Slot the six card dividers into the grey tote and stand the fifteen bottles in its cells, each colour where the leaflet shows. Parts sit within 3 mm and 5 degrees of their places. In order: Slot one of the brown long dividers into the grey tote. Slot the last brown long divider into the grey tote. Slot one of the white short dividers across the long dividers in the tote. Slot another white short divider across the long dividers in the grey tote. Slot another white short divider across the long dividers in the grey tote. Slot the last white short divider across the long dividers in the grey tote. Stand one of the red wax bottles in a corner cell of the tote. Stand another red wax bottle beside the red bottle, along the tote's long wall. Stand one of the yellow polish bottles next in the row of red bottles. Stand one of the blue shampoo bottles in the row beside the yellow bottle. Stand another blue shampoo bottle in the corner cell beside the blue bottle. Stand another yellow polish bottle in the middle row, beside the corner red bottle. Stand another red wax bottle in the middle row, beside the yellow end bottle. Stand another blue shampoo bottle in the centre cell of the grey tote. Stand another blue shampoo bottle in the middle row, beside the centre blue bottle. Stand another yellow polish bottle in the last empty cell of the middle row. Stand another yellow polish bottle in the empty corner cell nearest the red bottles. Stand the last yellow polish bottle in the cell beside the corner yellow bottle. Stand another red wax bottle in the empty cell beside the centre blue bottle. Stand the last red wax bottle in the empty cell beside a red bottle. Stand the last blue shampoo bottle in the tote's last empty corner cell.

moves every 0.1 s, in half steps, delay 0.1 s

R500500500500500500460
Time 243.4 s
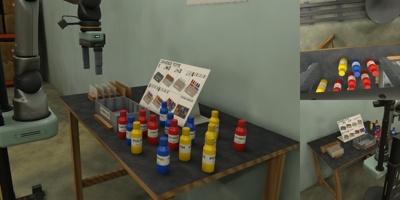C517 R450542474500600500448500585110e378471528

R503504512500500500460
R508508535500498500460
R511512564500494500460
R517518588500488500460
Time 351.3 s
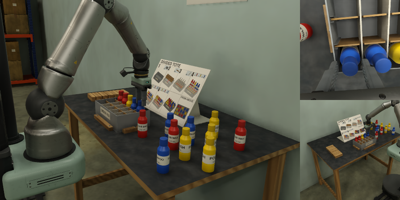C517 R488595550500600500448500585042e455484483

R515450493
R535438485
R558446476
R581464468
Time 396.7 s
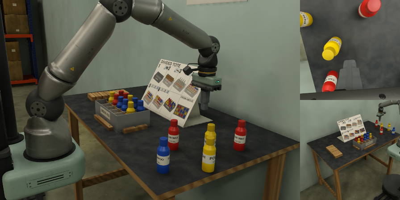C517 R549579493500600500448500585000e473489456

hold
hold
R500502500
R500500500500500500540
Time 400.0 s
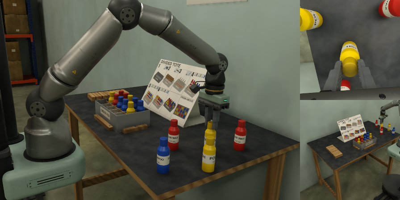C517 R555591481500600500448500585026e479494452

R474432556
R462438575
R457448583e471480525
R452458586e474482523
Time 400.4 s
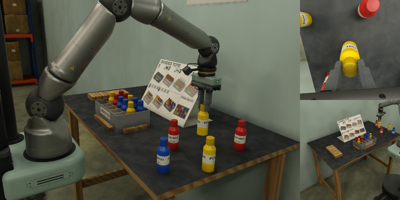C517 R548578496500600500448500585026e472488458

R450464586
R445468586
R441472586
R439474583
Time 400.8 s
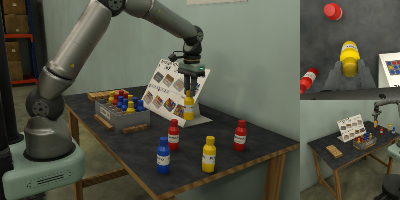C517 R535570516500600500448500585026e466485464

R436476582
R434476579
R431476578
R427476576
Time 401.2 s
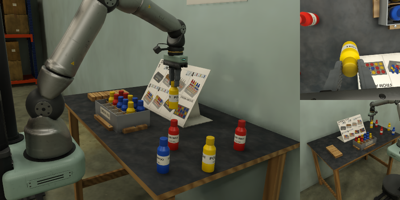C517 R520565533500600500448500585026e460482471

R425476573
R421476570
R419476567
R417476563
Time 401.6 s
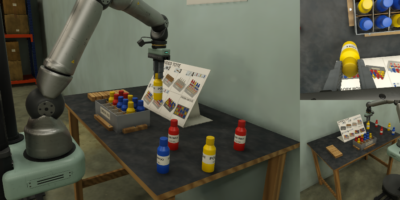C517 R503560549500600500448500585026e454481476

R417476559e479496515
R416476557e482498516
R412476555
R407478551
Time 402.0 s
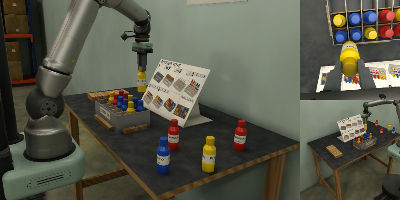C517 R486555561500600500448500585026e450480479

R407480548
R406486546
R403492544
R399502539
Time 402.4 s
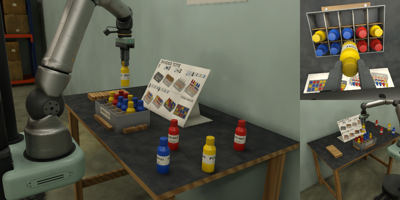C517 R465552571500600500448500585026e444480484

R402516535
R412538529
R423556524
R447570517
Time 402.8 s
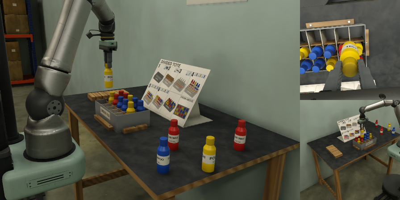C517 R442559579500600500448500585026e439481491

R470572509
R488556503
R496536500
R500516500
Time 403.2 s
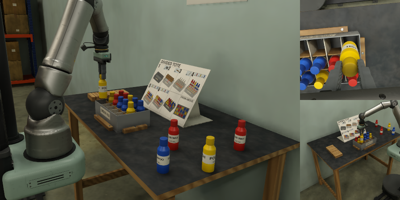C517 R438572580500600500448500585026e440483495

hold
R502500499
hold
R500502500
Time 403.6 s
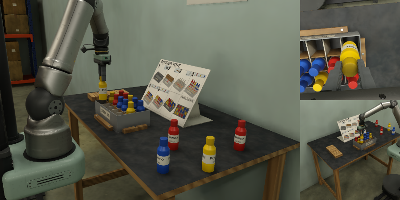C517 R438573580500600500448500585026e440483495

R500520500e510506505
R500542500
R501562502
R497574499
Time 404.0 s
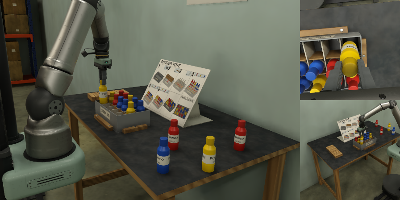C517 R438579580500600500448500585026e442485497

R500570500
R500554500
R499534498
R500518500
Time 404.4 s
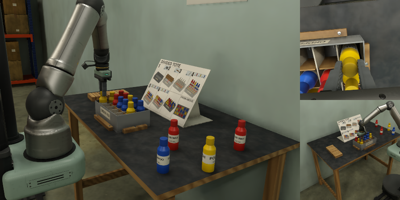C517 R438593580500600500448500585026e444489502

hold
hold
R500502500500500500516
hold
hold
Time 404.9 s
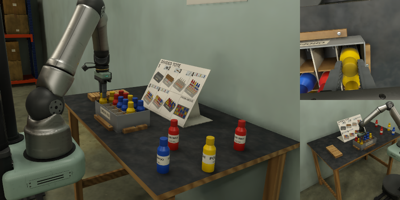C517 R438595580500600500448500585030e445489503

hold
R500496500
R501476497
R503454493
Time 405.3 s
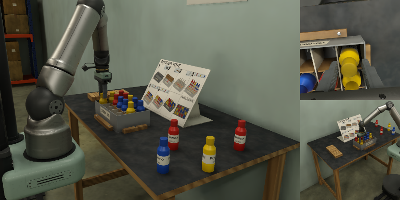C517 R438595580500600500448500585042e444489503

R513436475
R525428454
R538436432
R544454419
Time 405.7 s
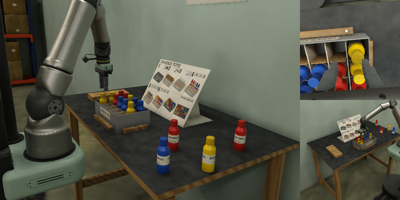C517 R442580573500600500448500585042e441480489

R551470412
R554482410
R556490409
R558496407
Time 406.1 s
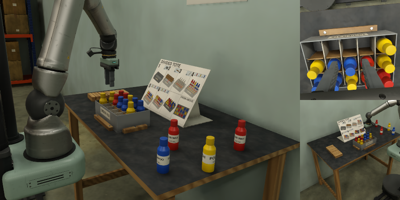C517 R454574553500600500448500585042e434474473

R559500409
R561502413
R563502411
R564502413
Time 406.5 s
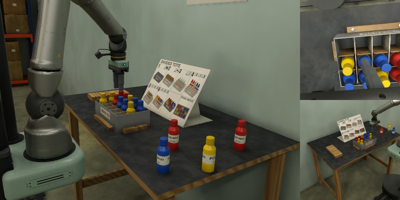C517 R467574533500600500448500585042e427471464

R567504414
R568504416
R569502417
R569502417
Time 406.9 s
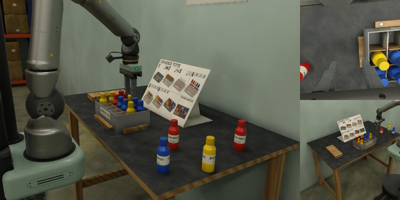C517 R482574514500600500448500585042e425470460

R571504418
R572504420
R573502421
R575502423
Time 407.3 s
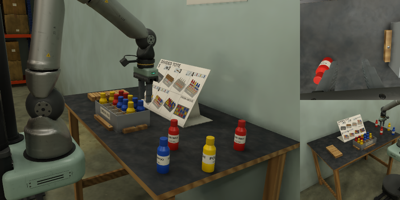C517 R498575496500600500448500585042e431471458

R577504424
R578504425
R579504427e552512482
R580504429
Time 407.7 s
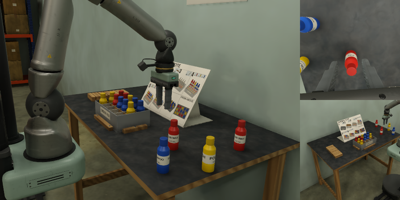C517 R513576481499600500448500585042e438472457

R580506429
R580510431
R583514432
R582518435
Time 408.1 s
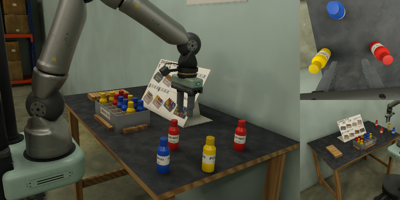C517 R531577465499600500448500585042e452477453

R573528443
R560534456
R538534474
R515528490
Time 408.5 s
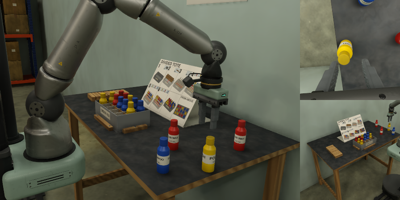C517 R547583452499600500448500585042e466484448

R503516498
hold
hold
hold
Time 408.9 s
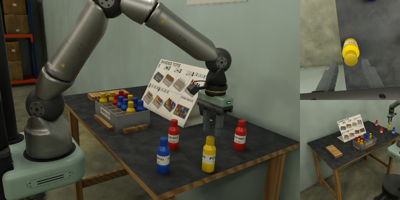C517 R549587451500600500448500585042e469486448

R497516502
R497532502
R498536501
R499532503
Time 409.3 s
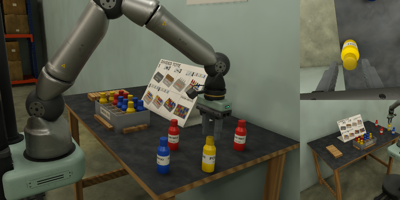C517 R549591451500600500448500585042e470487448

R499524503
R500512500
R499504498
hold
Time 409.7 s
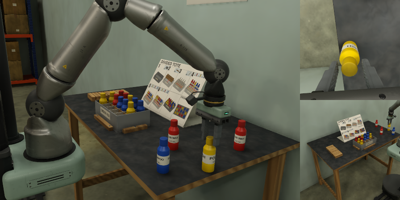C517 R549595451500600500448500585042e473489448

R500500500500500500460
R500500500500500500460
R500500500500500500460
hold
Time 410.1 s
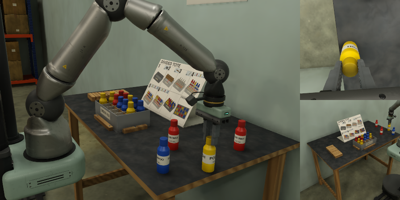C517 R549596451500600500448500585026e473489448

R500496500
R499476503
R498452504
R492424514
R486406527
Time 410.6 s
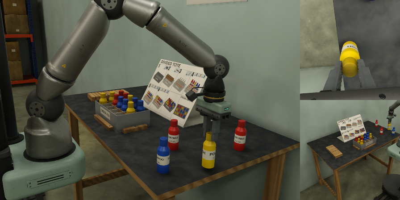C517 R549590452500600500448500585026e470487448

R476406545
R466418559
R457432574
R452446582
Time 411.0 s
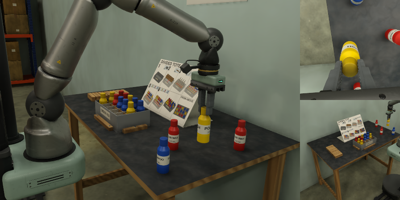C517 R542569463500600500448500585026e456479453

R448460587
R445468589
R438476590
R438482590
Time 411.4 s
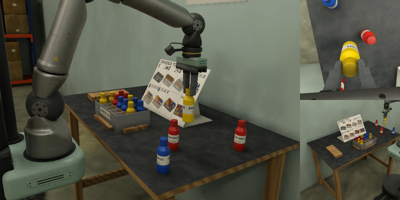C517 R532561480500600500448500585026e448476457

R437486589
R435486588
R433486586
R432486587
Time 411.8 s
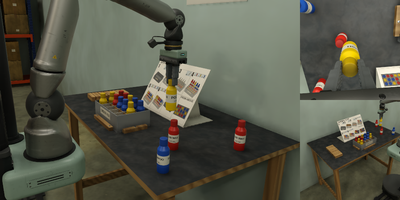C517 R516557503500600500448500585026e439473461

R430488584
R429486582
R428486580
R426488581
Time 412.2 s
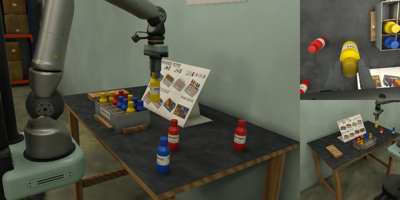C517 R502554519500600499448500585026e435472463

R424486578
R423486576
R420488576
R420490576
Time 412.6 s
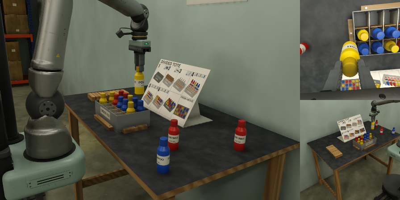C517 R482551539500600500448501585026e432472467

R419492574
R417498571e510506524
R416508569e512508528
R416520566e512510535
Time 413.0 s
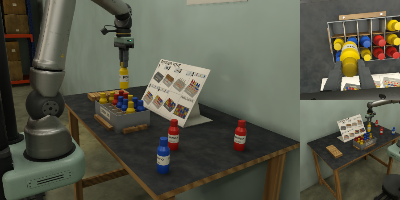C517 R466550553500600499448501585026e433473471

R420540561e514514541
R431558552
R452572537
R472576520
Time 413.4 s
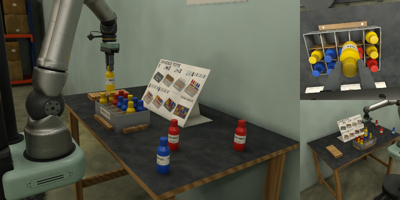C517 R447561568500600499448501585026e437477483

R488560507
R497538502
R500518500
hold
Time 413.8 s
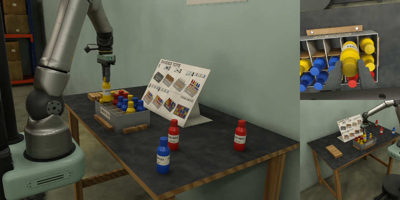C517 R445572569500600500448500585026e439479486

hold
hold
R499520498
R499544498
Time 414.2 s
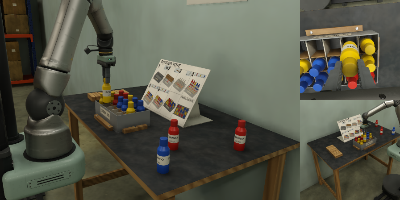C517 R445574569500600500448500585026e439479487

R500564500
R500574500
R500570500
R500554500
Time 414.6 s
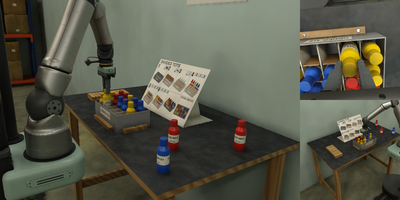C517 R445590569500600500448500585026e443483493

R502532499
R500516500
hold
hold
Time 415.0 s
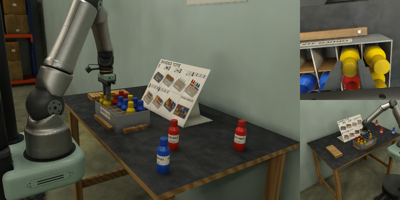C517 R445595569500600500448500585026e444484495

hold
R500500500500500500516
hold
hold
hold
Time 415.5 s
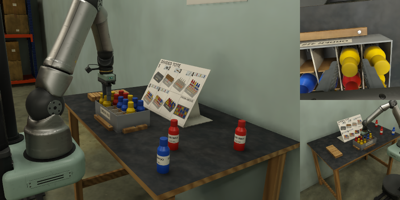C517 R445595569500600500448500585042e444484495

R502488499
R502466496
R510446486
R528430473
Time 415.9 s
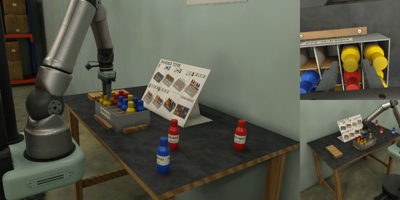C517 R446588568500600500448500585042e442482491

R545430455
R558446438
R569464429
R574478426
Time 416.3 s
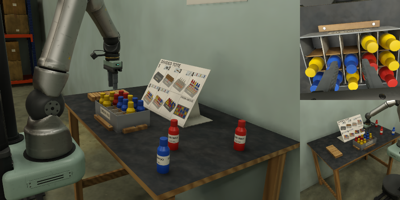C517 R458575555500600500448500585042e438476477

R575490423
R575496423
R575500423
R576504422
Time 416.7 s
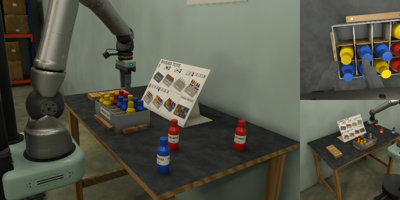C517 R473574540500600500448500585042e435474470

R575504423
R575504423
R576504422
R575506423
